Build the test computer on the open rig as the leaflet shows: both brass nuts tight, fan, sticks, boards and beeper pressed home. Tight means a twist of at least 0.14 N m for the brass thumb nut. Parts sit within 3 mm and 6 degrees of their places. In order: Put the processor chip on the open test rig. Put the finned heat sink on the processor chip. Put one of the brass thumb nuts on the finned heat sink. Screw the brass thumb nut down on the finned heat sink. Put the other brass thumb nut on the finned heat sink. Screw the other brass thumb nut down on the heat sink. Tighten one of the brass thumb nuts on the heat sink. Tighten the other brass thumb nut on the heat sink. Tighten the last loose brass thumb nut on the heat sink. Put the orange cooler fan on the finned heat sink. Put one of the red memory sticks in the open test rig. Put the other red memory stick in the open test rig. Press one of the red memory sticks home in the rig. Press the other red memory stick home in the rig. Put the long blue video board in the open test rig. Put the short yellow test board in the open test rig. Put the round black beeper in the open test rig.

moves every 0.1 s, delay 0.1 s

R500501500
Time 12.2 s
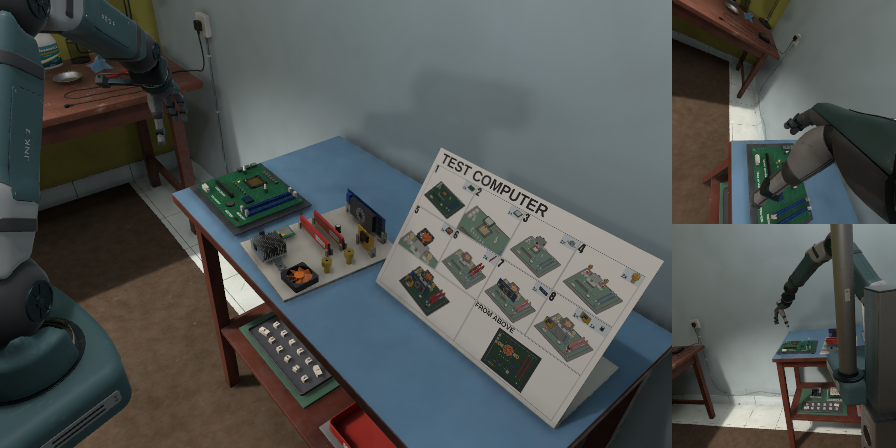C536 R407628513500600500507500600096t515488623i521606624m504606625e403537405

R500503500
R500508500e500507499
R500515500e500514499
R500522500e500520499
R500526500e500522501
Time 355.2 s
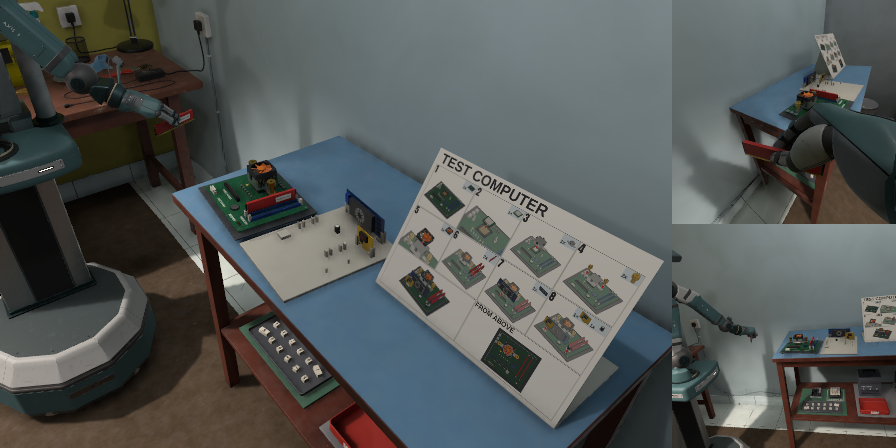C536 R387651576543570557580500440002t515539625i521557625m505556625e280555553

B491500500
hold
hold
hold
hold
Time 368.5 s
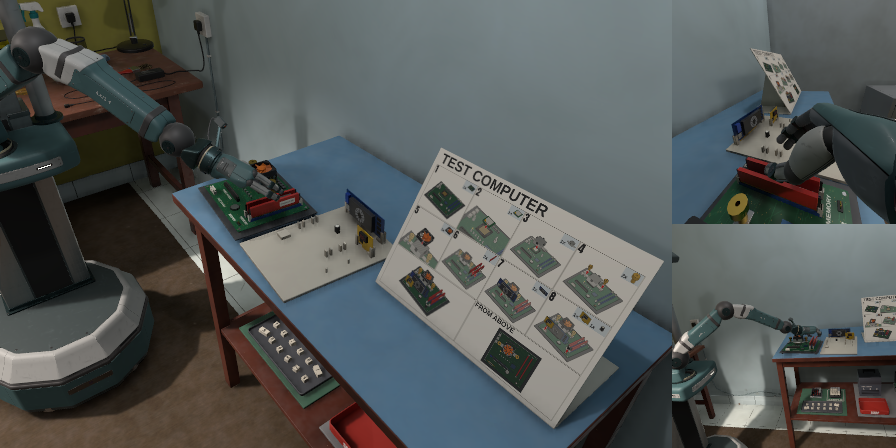C536 R462661502568568528552483416033t515522624i521570625m504570625e336593534

hold
hold
hold
hold
hold
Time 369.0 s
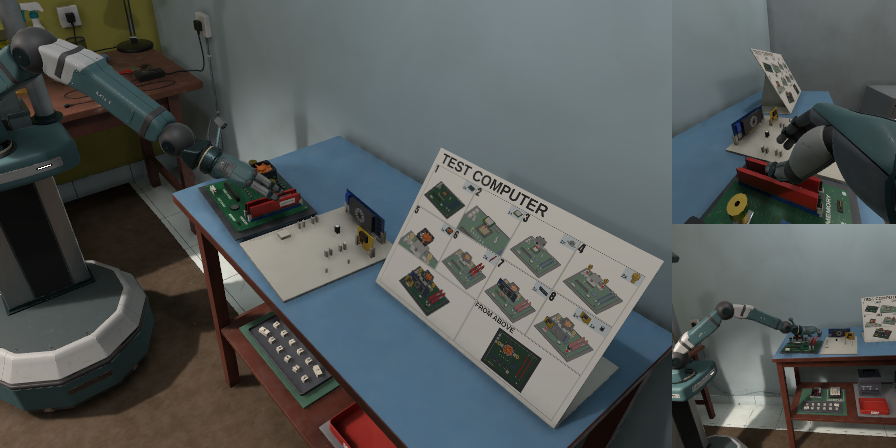C536 R462661502568568528552483416032t515523624i521570625m504570625e336593534

R500500500490494505500
R501500502479488511500
R502499503475485513500
R501500502475484513500
R501500502476484513500
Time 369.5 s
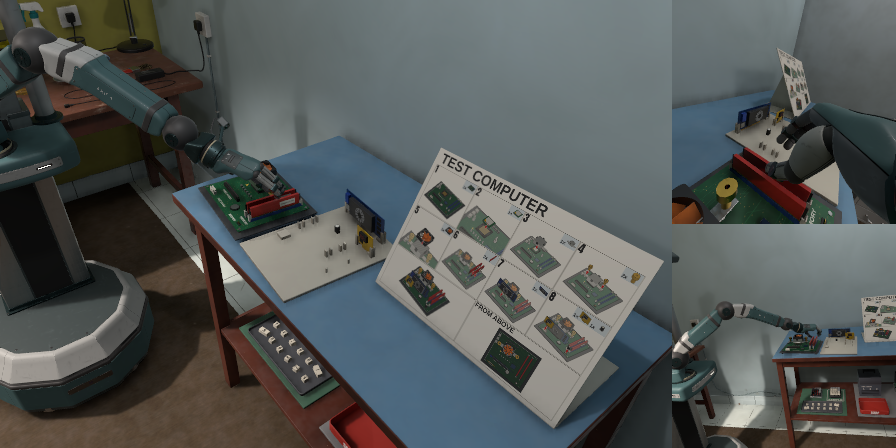C536 R462661502550585514571469437032t515523624i521570625m504570625e336593534

R501500503476483512500
R501500503476482512500
R501501502478483511500
R500501501486489507500
hold
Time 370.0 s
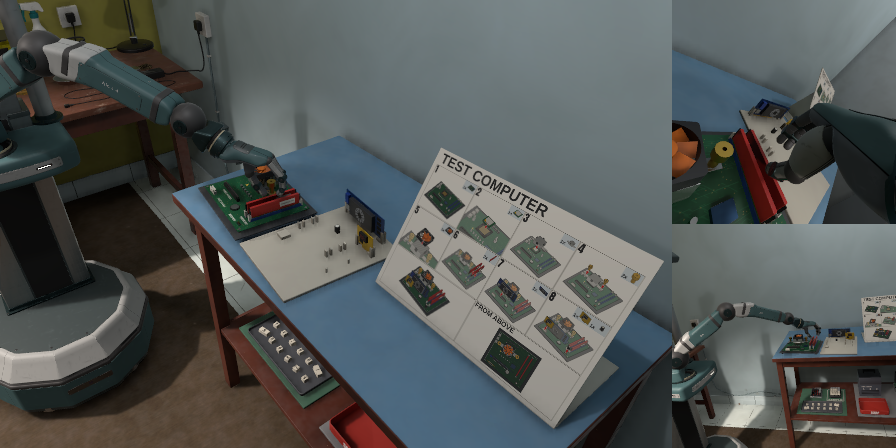C536 R462662502532594492590467471032t515523624i521570625m504570625e337595535

R500500500
hold
Ri500501500
Rt515506500i501511501m500505501
Rt540526492i502535497m499523504
R500501499t550546477i505560482m499557496
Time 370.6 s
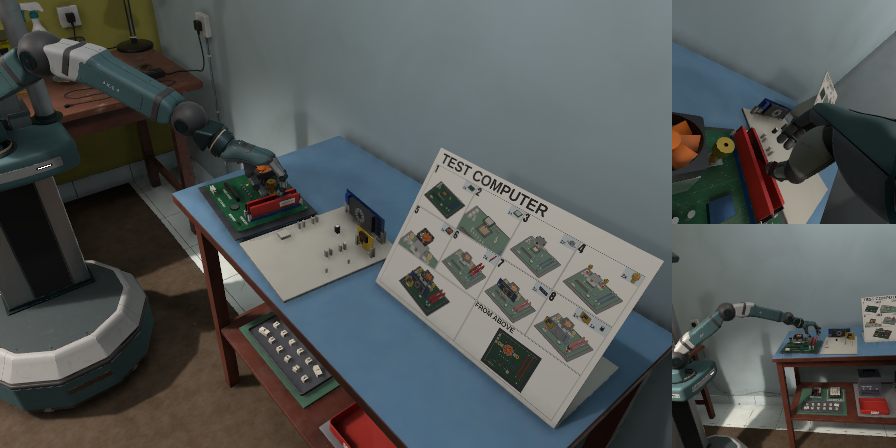C536 R462662502531594490591467473033t518524625i521573626m504571625e338595535

Rt536559461i505557474m500571480
Rt502560455i503536476
Rt489539469i501515486m501527480
Rt490516488i500502498m500507494
Rt496500502i497493507m500493505
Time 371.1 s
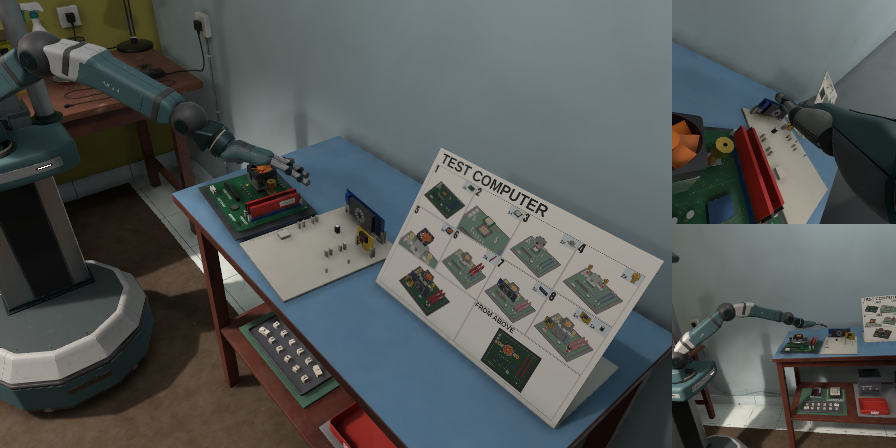C536 R462662502531594490591467473031t564599577i526641600m504648608e338595535

Rt497486511i491463525m499455521
Rt488472513i491430527m500411504
Rt477460507i494425516m502409466
Rt468458495i499443502m503442449
Rt476470492i501471496
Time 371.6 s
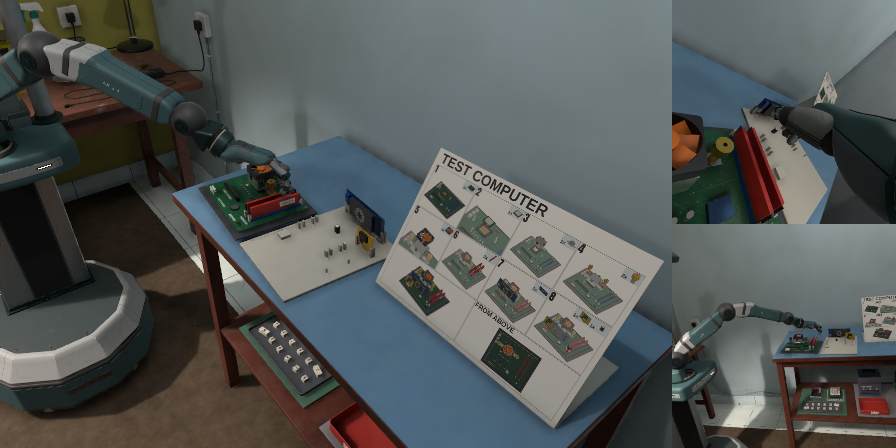C536 R462662502531594490591467473000t547577588i516578629m504562612e338595535

Rt485482494
Rt495495498m500500496
R499502502t498498499
R495505508500499500500t498498499i500498499
R492508513
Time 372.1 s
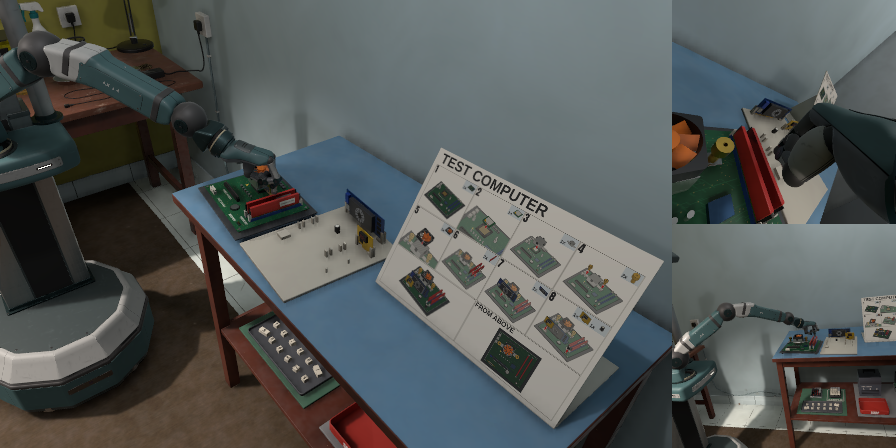C536 R462662502531594490591467473000t523546581i517550625m506544574e338595535

R493511512500499500500
R496512507i500499500
R498513503i500500501
R499512501500500501500i500499500
R500513500
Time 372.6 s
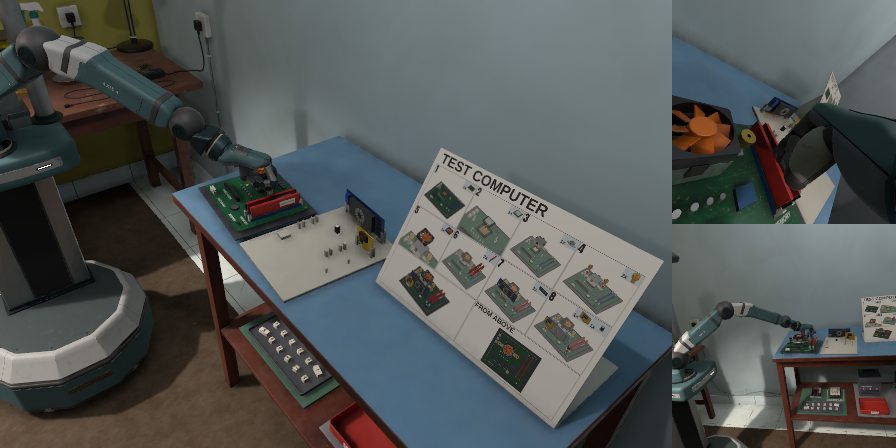C536 R459667506532594491591467475000t521544580i517548625m506544574e337593537

R500517501i500499500
R500520501
R500523501
R500524501
hold
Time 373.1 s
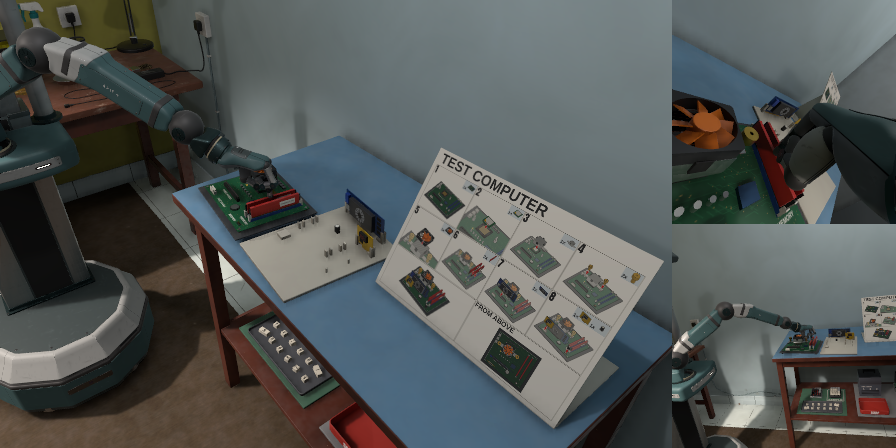C536 R459667506534594491590465475000t521544580i517548624m506544574e337594536

hold
R500514500
R500505500
R502497499
R503491497
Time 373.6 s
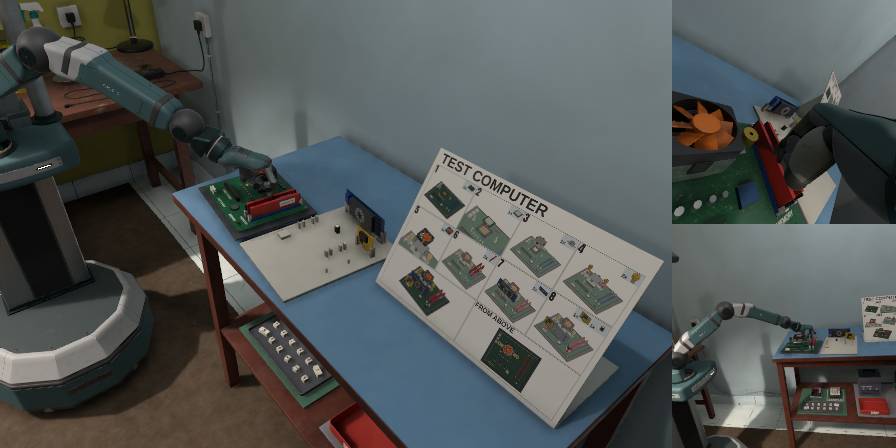C536 R459667506532594491591467475000t521544580i517548625m506544574e337594537

R505492491500501500500
R507497486500502500500
R506505489
R503509494
R500510498
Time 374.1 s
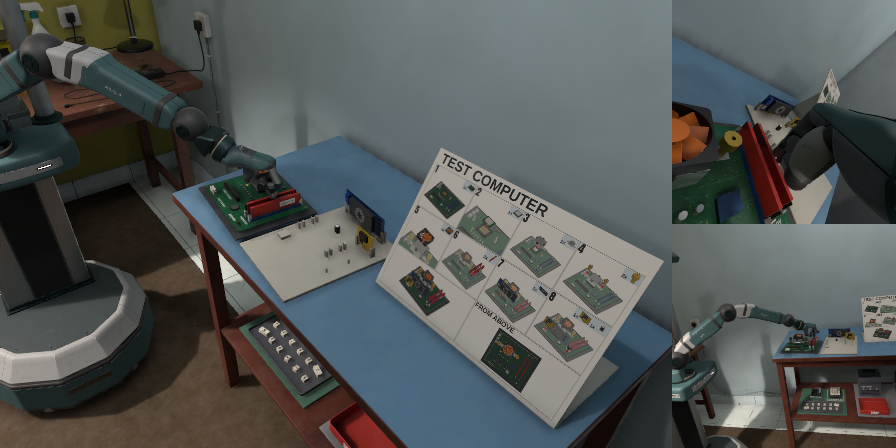C536 R462666502531595491591468473000t521544580i517547624m506544574e338596535

R500511499
R500514500
R500518500
R500523500i500502501
R500526500
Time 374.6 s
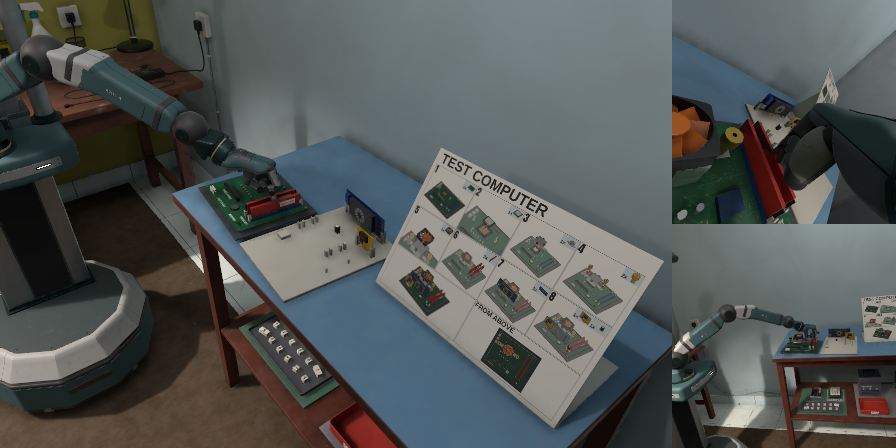C536 R462667502533594490590466473000t521544580i517547624m506544574e339598535

R500527500
hold
hold
R501518500
R501510500
R501502499
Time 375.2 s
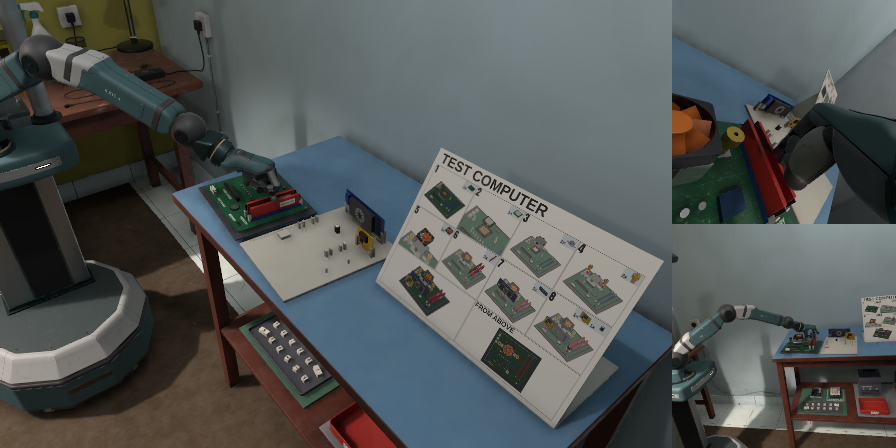C536 R462667502533594490590465473000t521544580i517548625m506544574e339597535

R501494500
R501488500i499501500
R500484500
R499490498i500499500
hold
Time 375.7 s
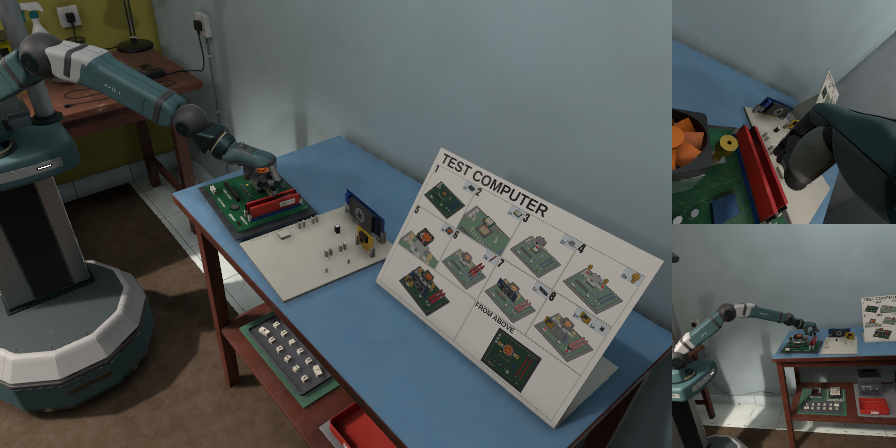C536 R462662502531595491591468473000t521544580i517548625m506544574e338596535

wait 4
R500502501
hold
hold
hold
Rt500500502i500503501m500499501
R500501501t499499515i499517504m500501510
Rt497483537i500538504m499510532
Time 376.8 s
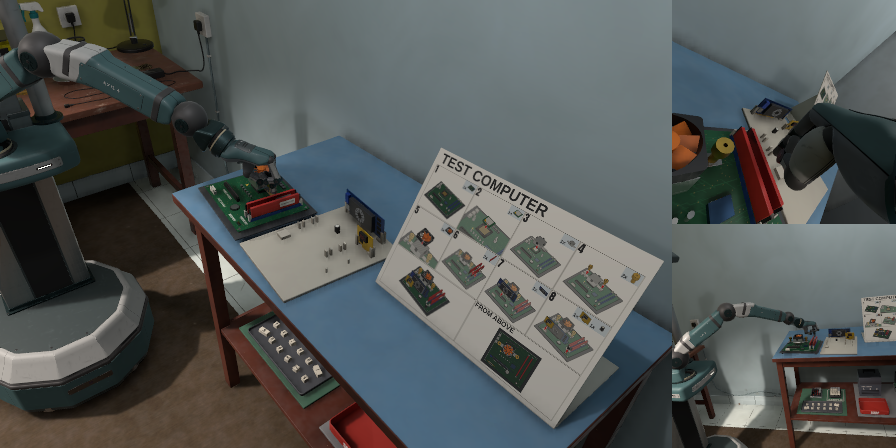C536 R462662502531595491591468473000t521544580i517548625m506544574e338595535

Rt495455541i502548500m498539547
Rt495446526i504535497m498559538
Ri502518497m499551518
Rt499483498i503512497m500528502
Rt500494498m500510499
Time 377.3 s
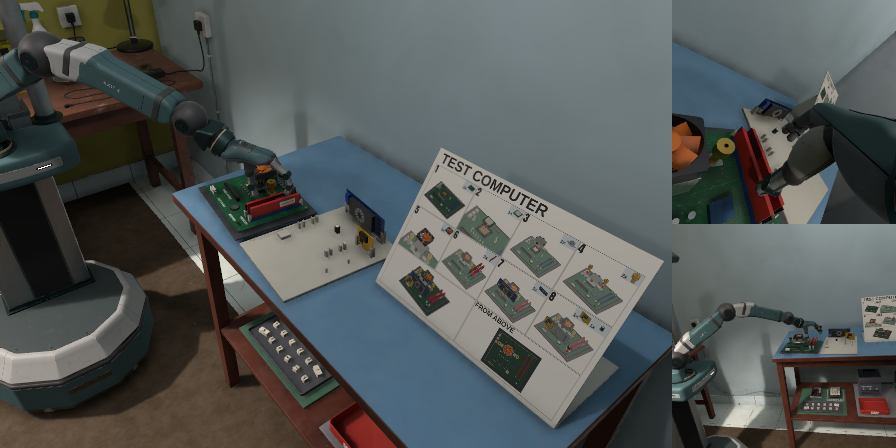C536 R462662502531595491591468473088t515494625i519596627m504597626e338595535

hold
hold
R500493500t500499500
R500487500
R500489500
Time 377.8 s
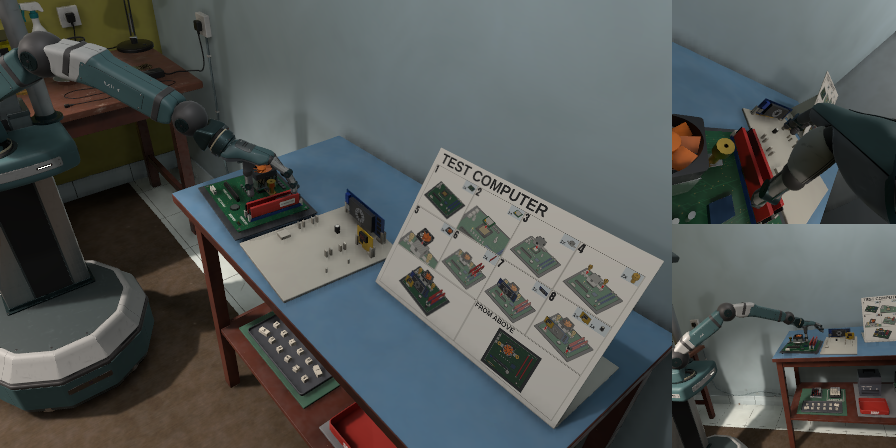C536 R462661502531595491591468473096t515488623i521605624m504606625e338595535

R499497499
hold
hold
R500501501
B504500500
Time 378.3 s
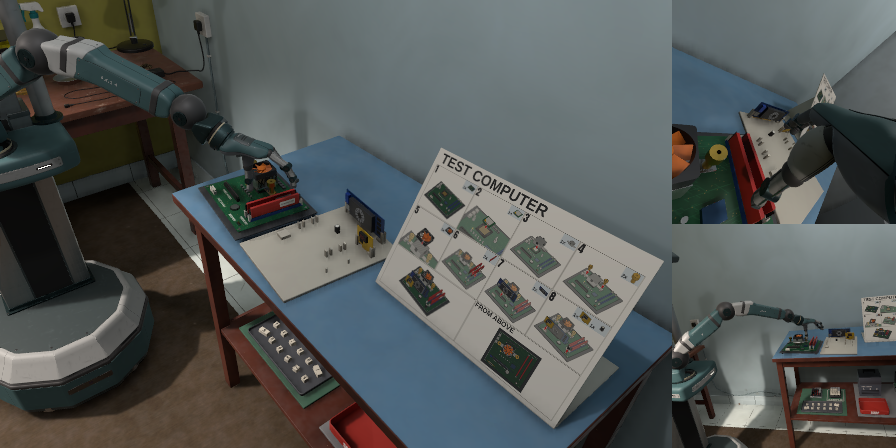C536 R462657502531595491591468473096t515488623i521605624m504606625e337594535

B512500500
B522500500
B531500500
B539500501
B546500502
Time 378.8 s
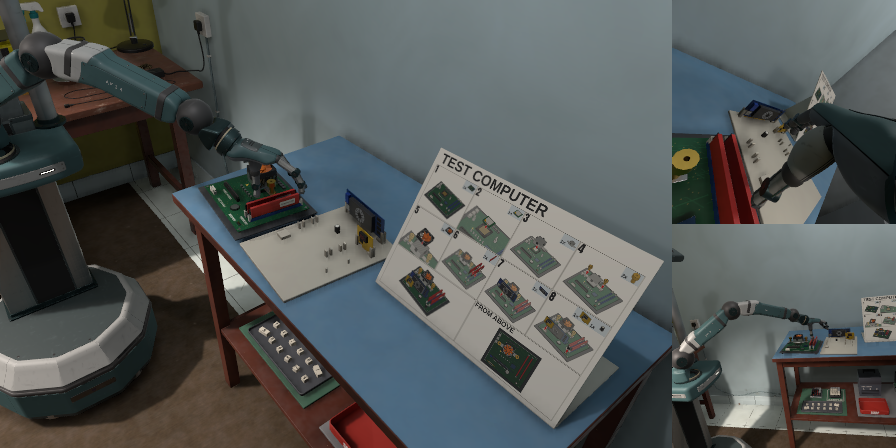C536 R468657494531595491591468473096t515488623i521605624m504606625e342594529

B553500502
B559500502
B563500502
B567500502
B570500502
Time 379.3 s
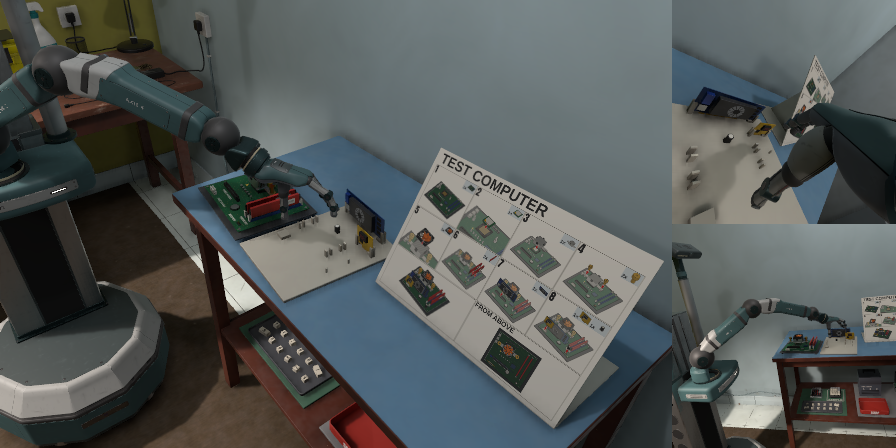C536 R487658471531595491591468474096t515488623i521605624m504606625e359594506

B571500502
B571500502
B571500503
B569500503
B565500502
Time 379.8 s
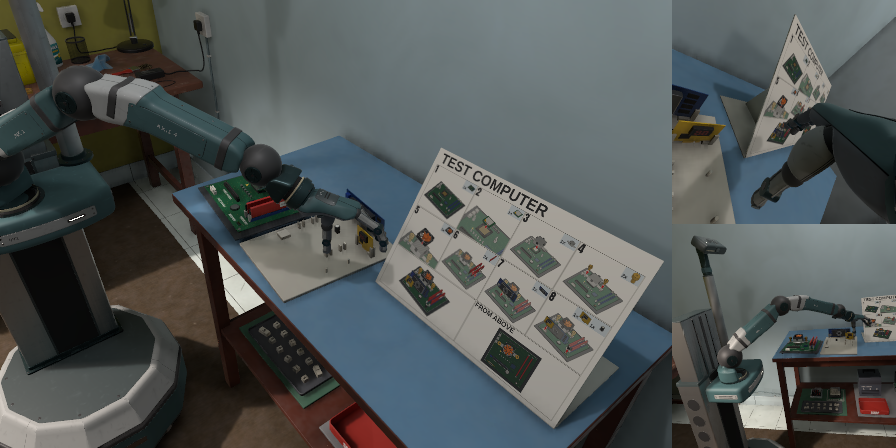C536 R510658443531595491591468474096t515488623i521605624m504606625e382594477

B560500502
B555500502
B549500502
B542500501
B534500501
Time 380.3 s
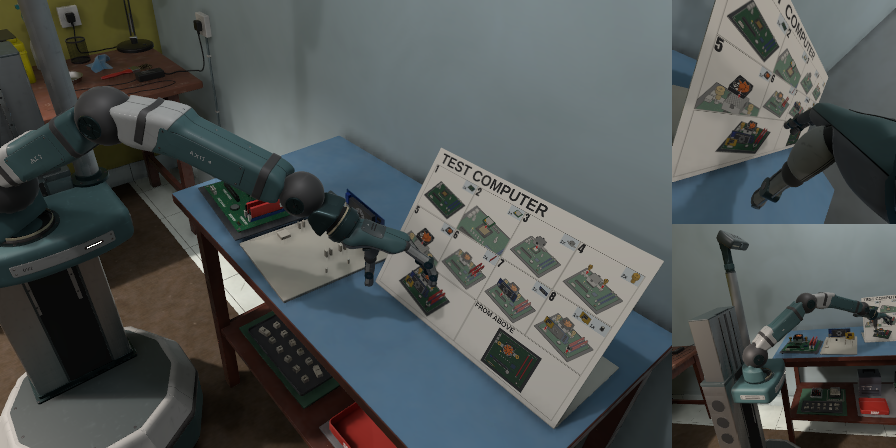C536 R529658420531595491591468475096t515488623i521605624m504606625e402594453

B526500500
B517500500
hold
hold
hold
